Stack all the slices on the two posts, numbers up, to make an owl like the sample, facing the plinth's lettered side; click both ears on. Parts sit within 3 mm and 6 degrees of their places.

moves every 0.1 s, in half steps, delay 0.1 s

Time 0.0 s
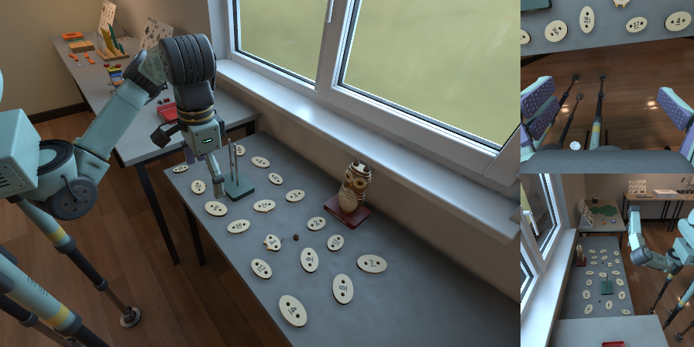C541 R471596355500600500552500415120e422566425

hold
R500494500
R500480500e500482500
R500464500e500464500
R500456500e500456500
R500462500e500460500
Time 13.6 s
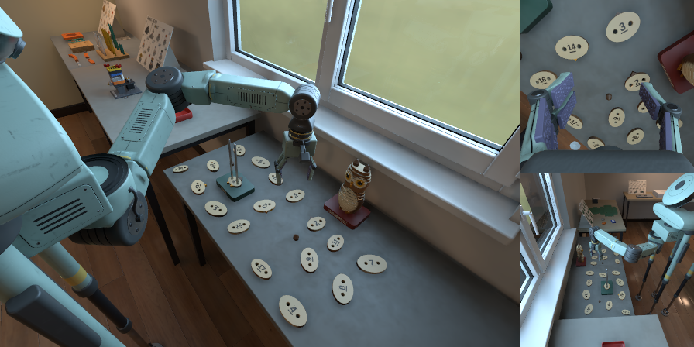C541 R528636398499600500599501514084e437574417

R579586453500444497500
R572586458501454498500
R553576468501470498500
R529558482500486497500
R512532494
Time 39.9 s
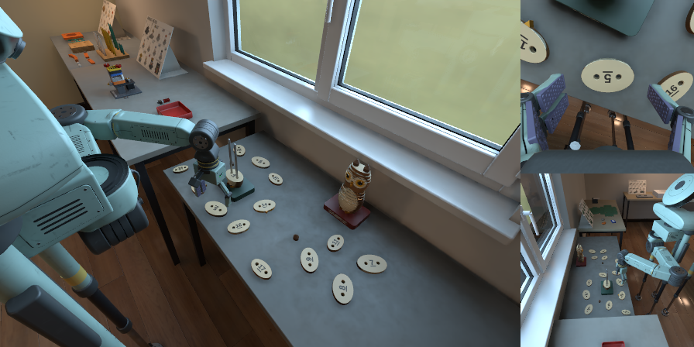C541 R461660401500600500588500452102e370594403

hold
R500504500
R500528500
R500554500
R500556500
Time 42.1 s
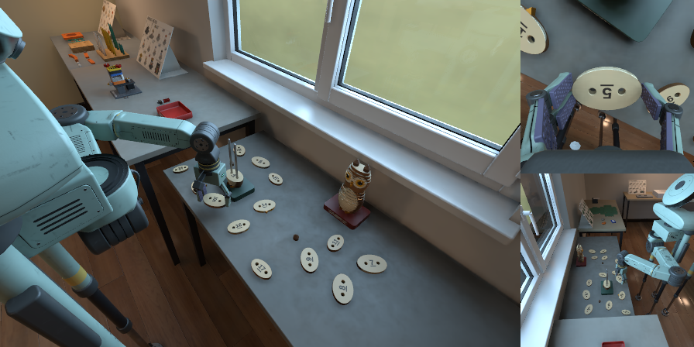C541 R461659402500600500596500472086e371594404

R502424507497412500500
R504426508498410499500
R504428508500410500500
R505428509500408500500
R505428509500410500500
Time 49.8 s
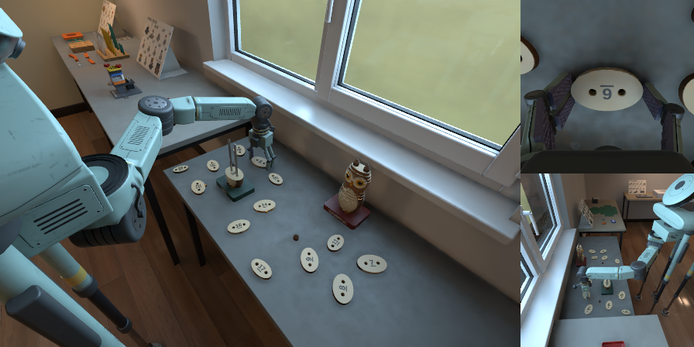C541 R499672467500600500420500560088e422596422

R490406487500506500500
R485388478500510500500
R478380467497512500500
R474382459497514500500
R469384455499514502500
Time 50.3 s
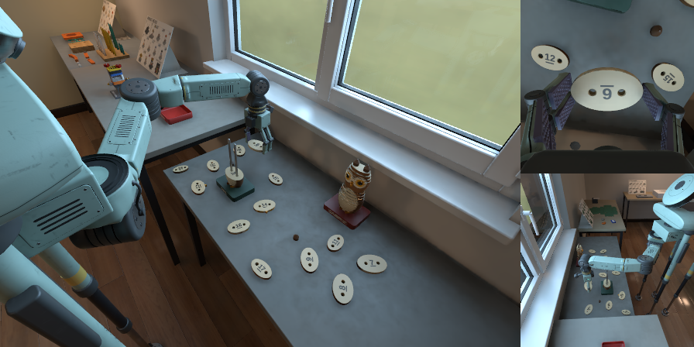C541 R495644461501600500425500566088e415582420

R466388450499514502500
R459396439497514500500
R452408429497514500500
R445434415499514502500e432468466
R440466409499512502500
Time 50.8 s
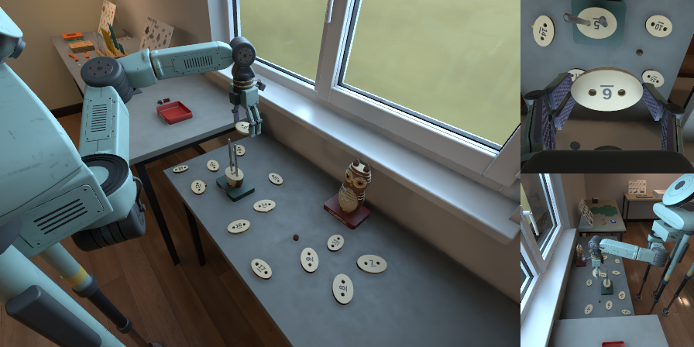C541 R484617445501600501434500575087e402567412

R452498426
R466514447496504502500e460516489
R483514473e482522501
hold
hold
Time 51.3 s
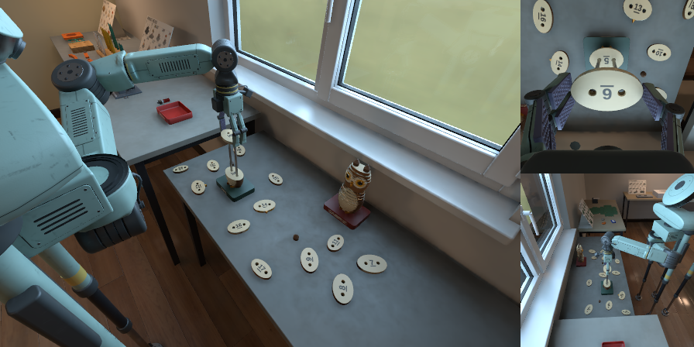C541 R475616430500600500438500579088e388567407

hold
R501510498500498500500
R502520497
R501524498
R500522500
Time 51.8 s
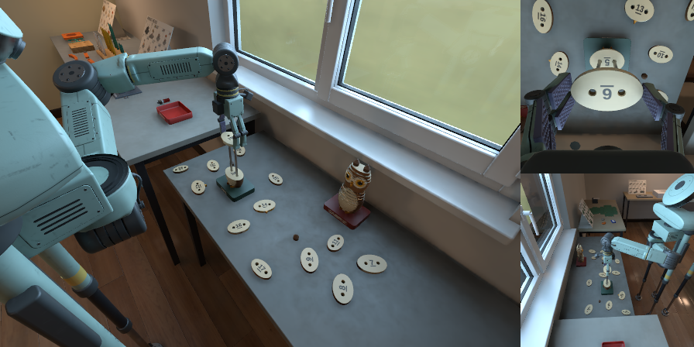C541 R475619430500600500437500578088e388568407

R500526500499500502500
R500536500495500506500
R502552501486500517500
R502566501478500528500
R504574501474500533500
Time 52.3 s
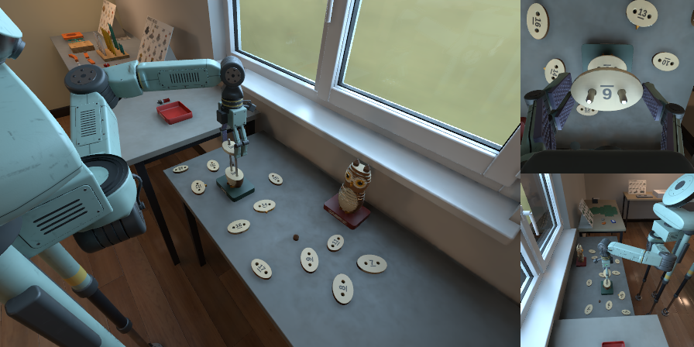C541 R475630430491599492437501578088e391571410

R503574500474500533500
R502576501475500531500
R502574501480500528500e575522521
R502564501489500517500e550510511
R500548500496500505510
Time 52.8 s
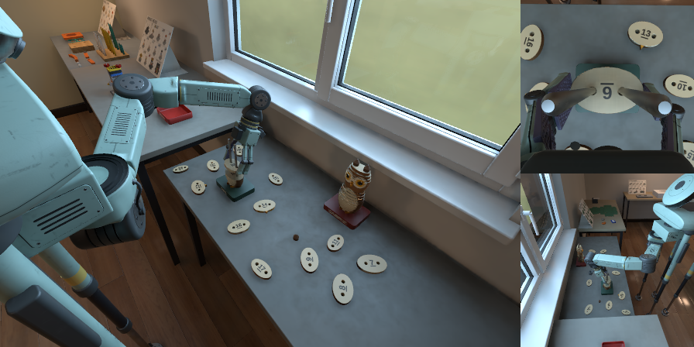C541 R476647430466590472437501578088e412579419

R500528500
hold
hold
hold
hold
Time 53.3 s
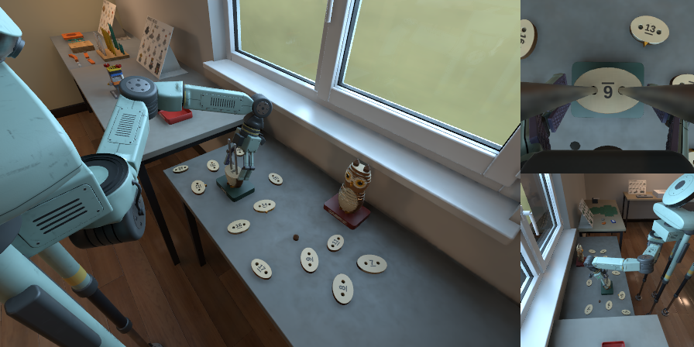C541 R476654430464588470437501578098e414581420

R500466500500500500504
R500428500502500497500
R498394499518500481500
R495376496529500464500
R494366495535500456500e392448450
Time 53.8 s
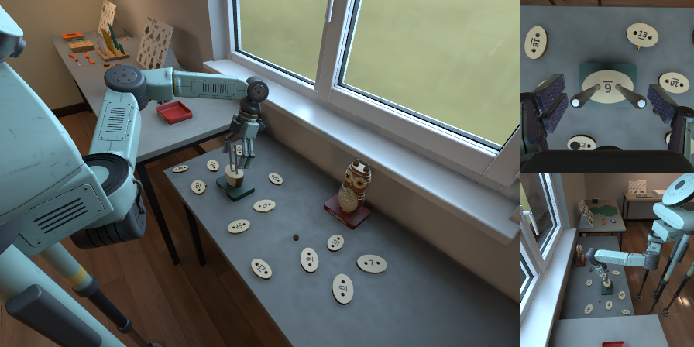C541 R476637430473594478438500578102e410573417

R499372494534500458500e401476454
R525394479525498469500e451480471
R556424458511496483500e513494503
R584474439502488494500e557500522
R599516430501480498500e581514534
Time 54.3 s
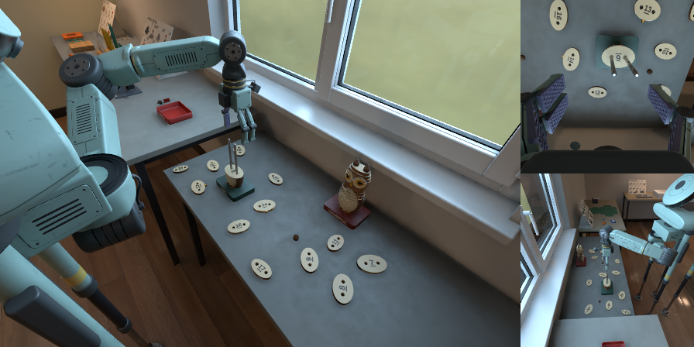C541 R483609424500600500436500577102e394564408

R603536426500476500500e594522536
R603542426498474499500e597512526
R601546425498472499500e604522524
R601548425498470499500e610528519
R600548429498470499500e607516506
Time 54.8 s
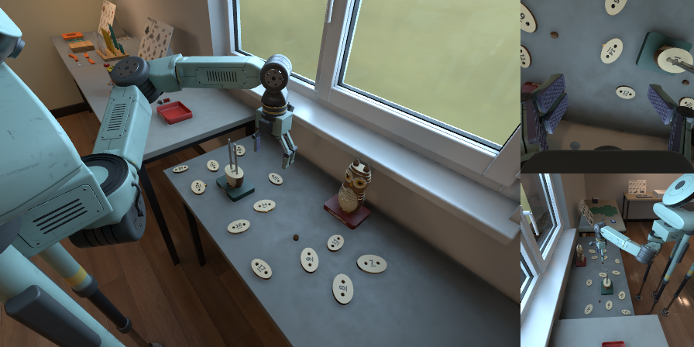C541 R511620403500600500419500559102e419568416

R599546428501472498500e607506494
R601548425501472498500
R603548426500470497500
R600546429500470497500
R601548425498470499500
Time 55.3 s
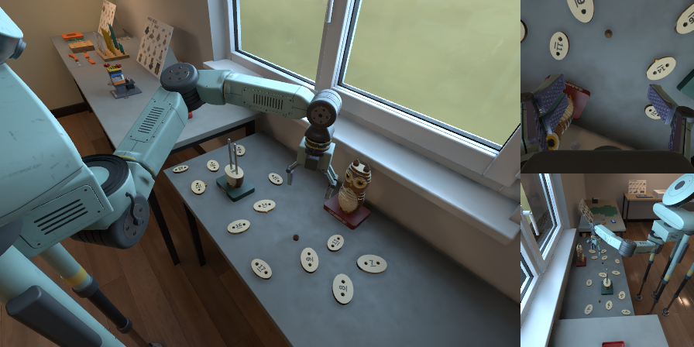C541 R537632384499600500406499534102e449570414

R603550426498470499500
R601550427500472497500
R601550427500472497500
R597550429500472497500
R595556432501476498500
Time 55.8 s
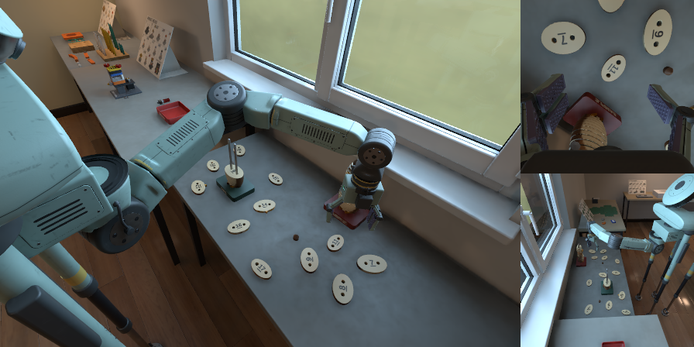C541 R562644366499600499401499510102e479576401

R587560439501482498500
R566558453500490497500
R541550471501496496500
R517528491
R506510499
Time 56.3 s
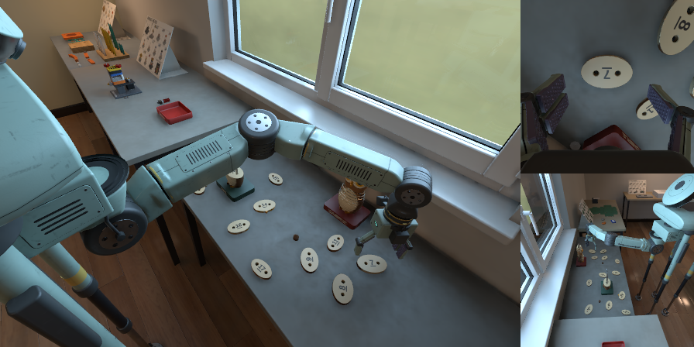C541 R582659351500600500400500496102e498587384

hold
R500500500500500500500
R500500500
hold
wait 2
R497530498
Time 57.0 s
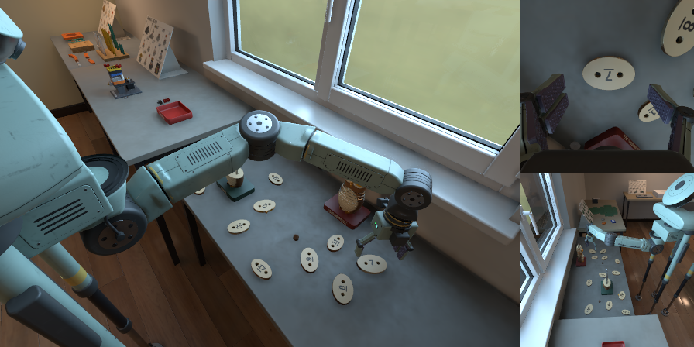C541 R582660351500600500400500496102e498587384

R497558495
R498560496
R500544497500500500477
R497526500
hold
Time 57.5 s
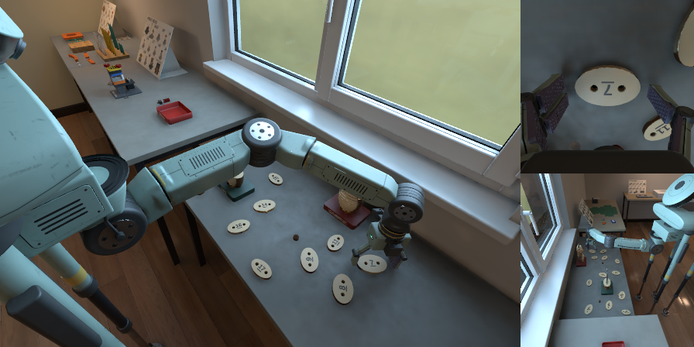C541 R582671351500600500400500496101e499593384

hold
hold
hold
hold
R500500500498500499492
hold
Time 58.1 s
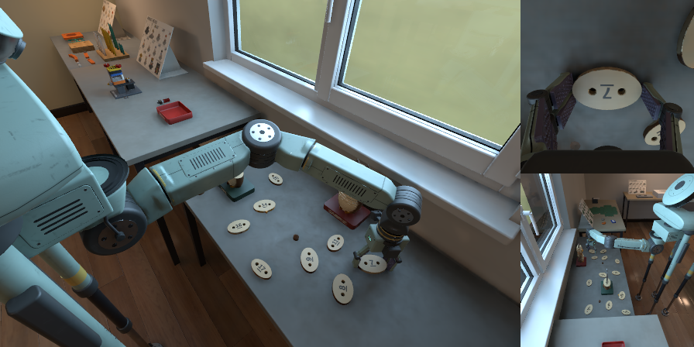C541 R581672351500600500400500496085e499593384

R500500500500500500500
hold
hold
hold
R498472503
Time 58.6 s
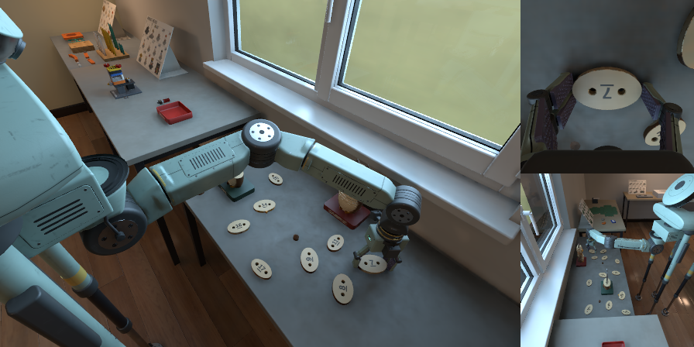C541 R581672351500600500400500496085e499593384

R488442508
R466422527500506500500
R441418545500512500500
R421422560499520502500e424454570
R412434565500524503500
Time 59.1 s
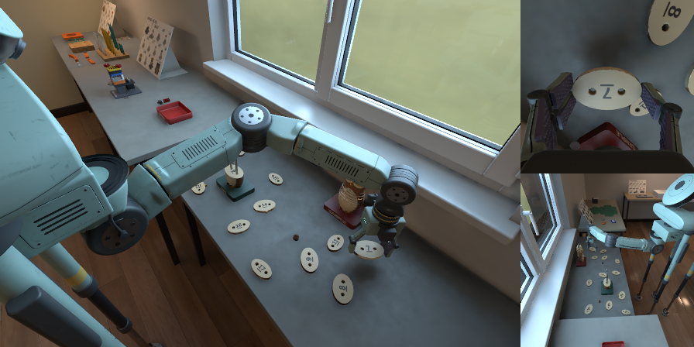C541 R576660354501600500400501499085e491584392

R407444572500526503500
R404450572500528503500
R401454572500530503500
R400456574499528502500
R404456572499528502500
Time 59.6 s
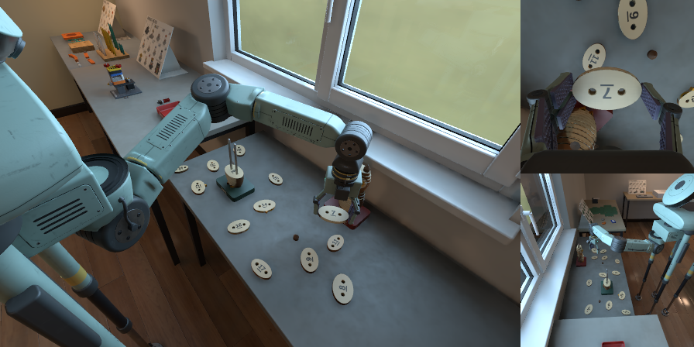C541 R549642374501600501403501525085e465574409

R403456574500528503500
R404456572500528503500e396494525
R402456575500528503500
R403456574500528503500
R404456572500528503500
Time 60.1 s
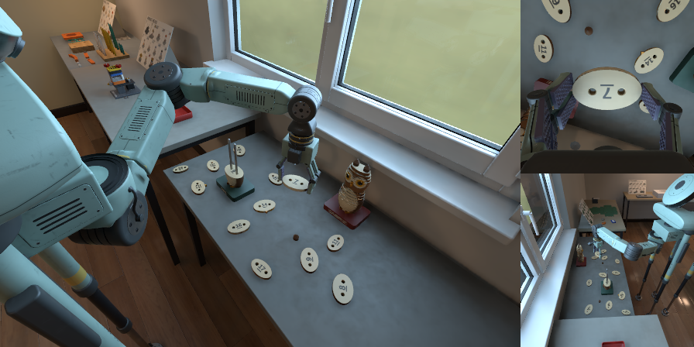C541 R523630394501600500413501549085e435570417

R402456575499528502500
R402458575499528502500
R400460577500528503500
R401464572500526503500
R403472574499522502500e420522485
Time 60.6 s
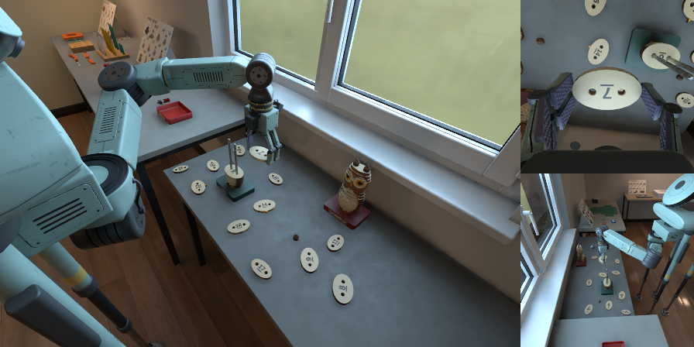C541 R497618413501600500428501570085e407571415

R404484572500516500500
R424502557502510501500
R453514537
R477514520
hold
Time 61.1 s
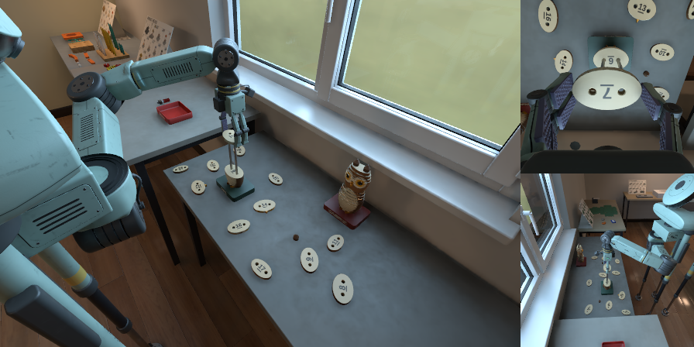C541 R476616429501600500438500578085e389576411

R500500500500500500500
hold
hold
hold
R502510501
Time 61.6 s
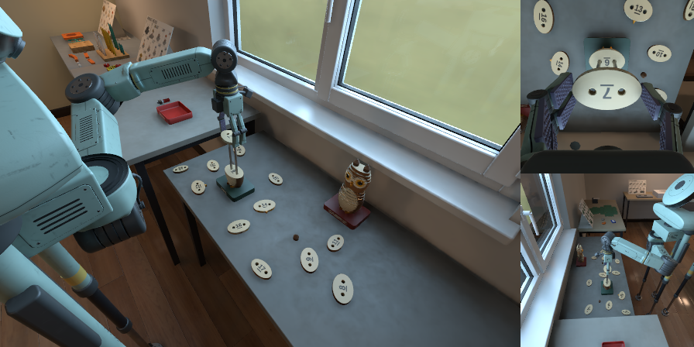C541 R475617430500600500438500578085e389577411

R503520502
R503522502
R502524501499500502500
R500538500494500508500e510488500
R502556501488500516500e528484507
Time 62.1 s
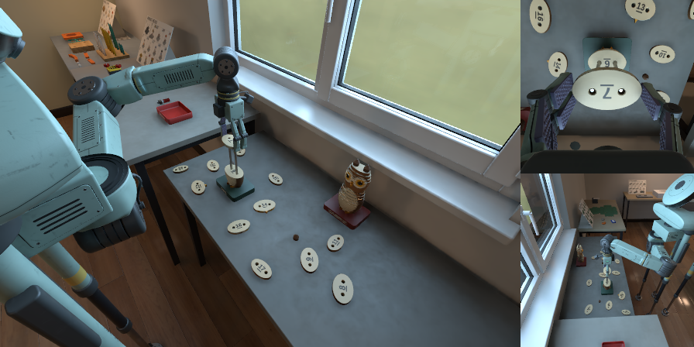C541 R475622430499600499438500578085e389579412

R503566502480500525500e552502521
R503576502474500533500e574506529
R503582502471500536500e590504528
R503582502474500536500e589506523
R503570502483500525500e567508515
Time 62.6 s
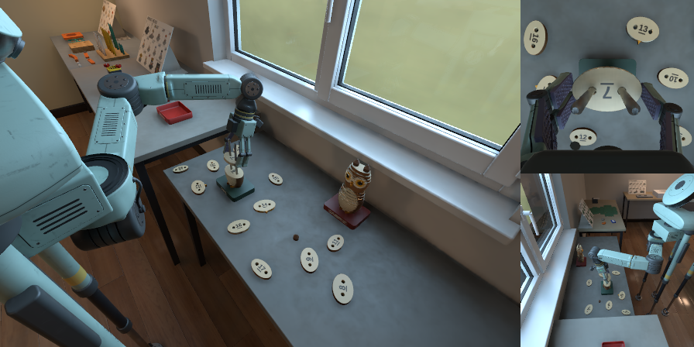C541 R476641431472593477438501578085e404578417

R502552501490500513510e537510509
R502530501
R502512501
hold
hold
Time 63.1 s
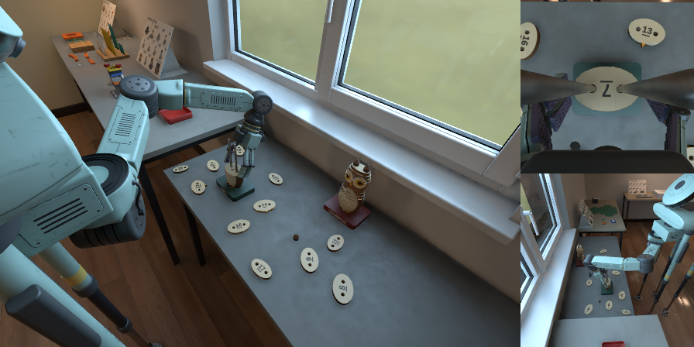C541 R476651431463588470438501578095e415580420

hold
hold
R498464499504500495504
R498426499509500489500
R496392499521500473500
R495374496531500461500
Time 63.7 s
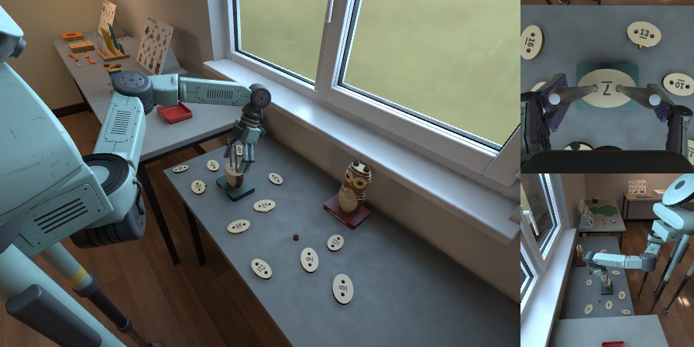C541 R476643431467591473438500578099e411575418

R495360493535500456500e396452448
R503372487532500459500e413482459
R532410459520504472500e466486478
R563460425505508491497e532504515
R583504402500516500500e565518534
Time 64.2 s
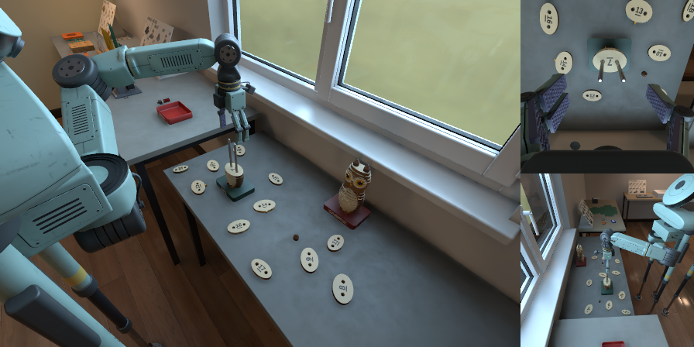C541 R478611427500600500439500579099e391564407

R585532399499524502500
R583544400497530500500
R583548400498532499500
R584552401498532499500
R583552402498532499500e611544527
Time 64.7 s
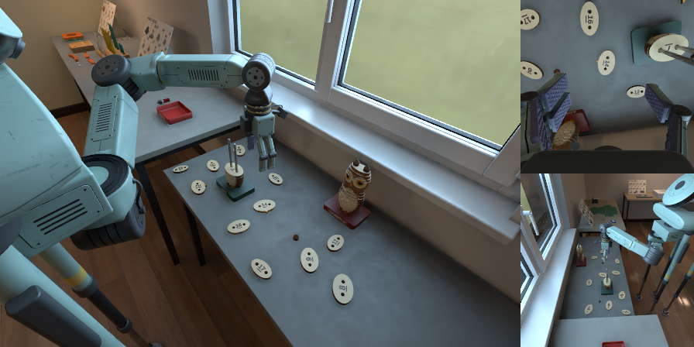C541 R498617403500600500455500589096e411566414

R583550402498532499500e618552522
R580552403498530499500e617534504
R581552401498532499500e621522489
R583552400498532499500e623522480
R584552401500532497500e623524470
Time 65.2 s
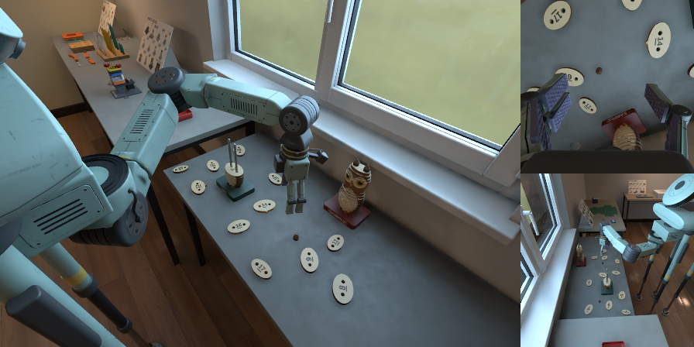C541 R522632374499600500486500599096e443574417

R582552404500532497500
R582552404500530497500
R580554403498530499500
R575558409498526499500
R572562416500520497500
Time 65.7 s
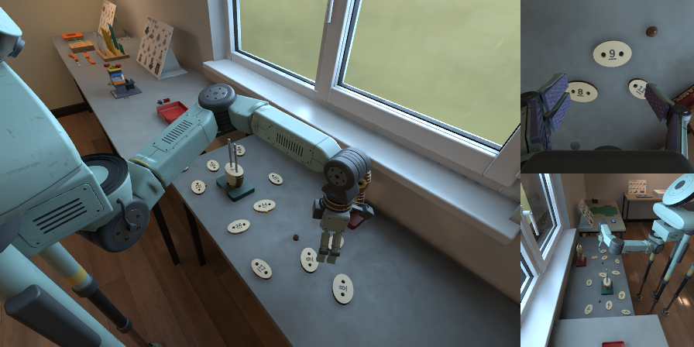C541 R544646347499600500515500599096e475582405

R555560437500512497500
R534550463
R517528485
hold
hold
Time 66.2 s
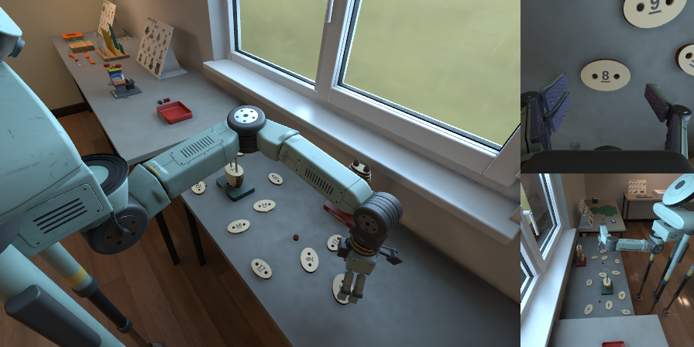C541 R556660333500600500525500597096e491589394

hold
hold
hold
R502500501
hold
hold
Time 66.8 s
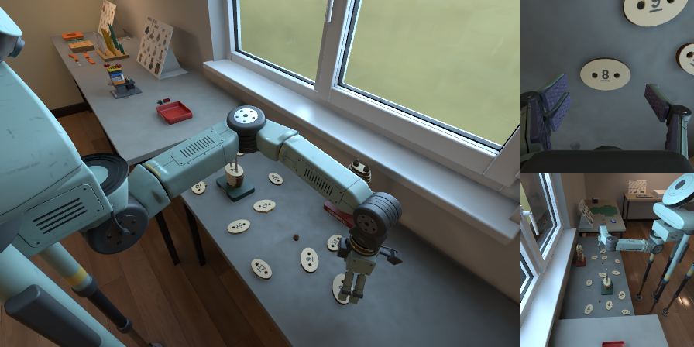C541 R557660333500600500525500597096e490589394

hold
R497528498
R495556496
R495562496502502501500
R500548497500502500480
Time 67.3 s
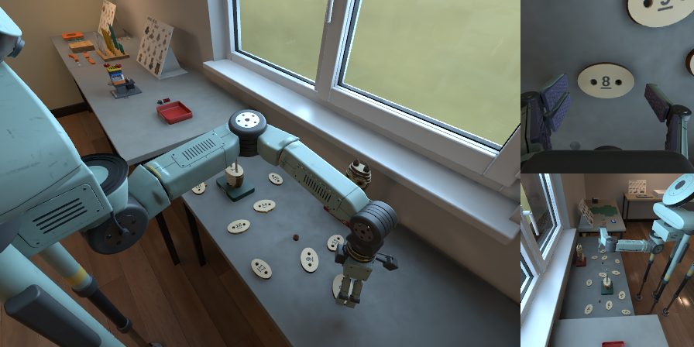C541 R556667332500600500525500597096e491592394

R500524500500500500500
R500508500
hold
hold
hold
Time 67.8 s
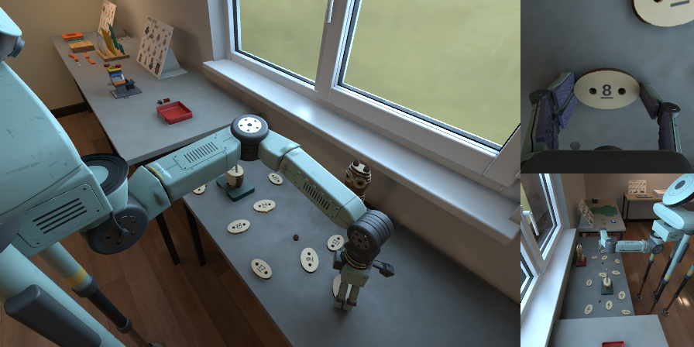C541 R556672332500600500525500597082e492595394

R500500500500500500492
hold
hold
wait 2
R496470505500502500500
R489440514500506500500
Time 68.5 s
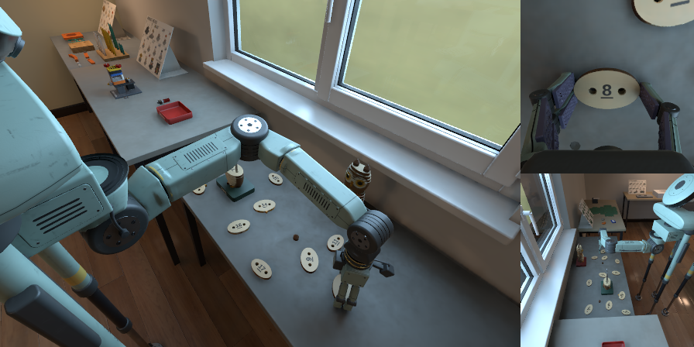C541 R556672332500600500525500597082e492595394

R469416539500518500500
R449412564500534500500
R434420580500552500500e413470564
R426432589500564503500
R421442596500570503500
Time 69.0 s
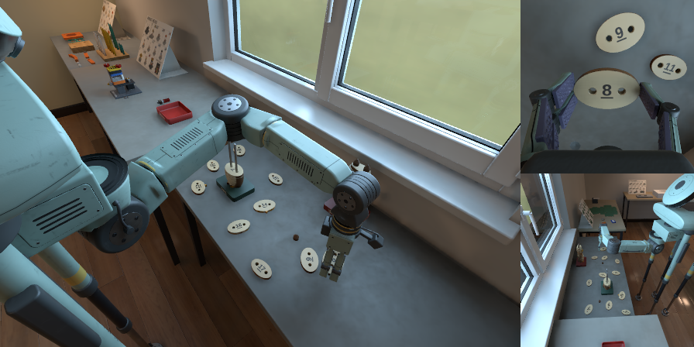C541 R546652344501600500548499588082e478585404

R420448597500572503500
R421450599502572501500
R420450600502572501500
R419452599500574503500
R419452599500574503500
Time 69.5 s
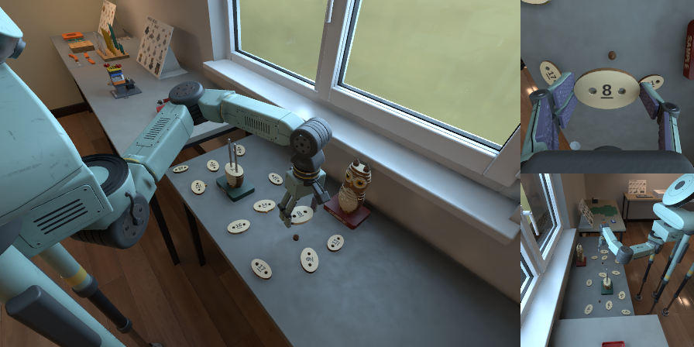C541 R527639368501600500589499545082e447583418

R419450602502572501500e387492510
R420452597502570501500e386466496
R419452599502572501500e390464487
R419452599500574503500e397464479
R419454602500572503500e405468475
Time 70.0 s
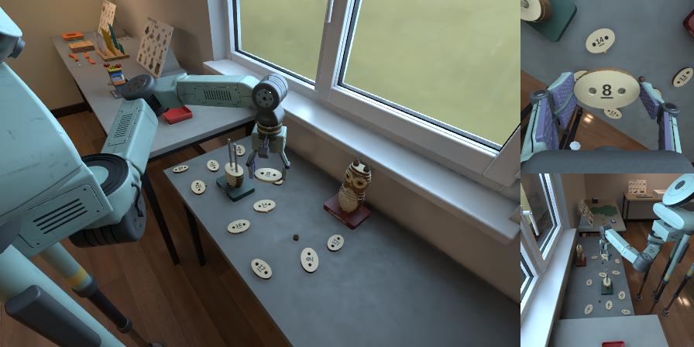C541 R503624397501600500596499473082e416580419

R420458600502568501500e414476473
R420468600502558501500e426496477
R421480596502544501500e434490473
R439498577502526501500e451492479
R458512553502512501500e469502488
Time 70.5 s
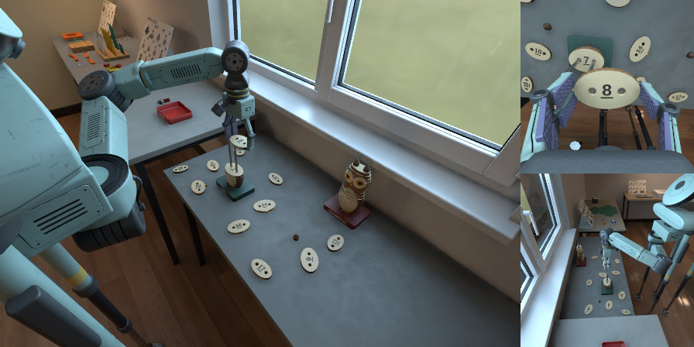C541 R481614423501600499566499425082e394575413

R479514527
hold
R500500500
hold
hold
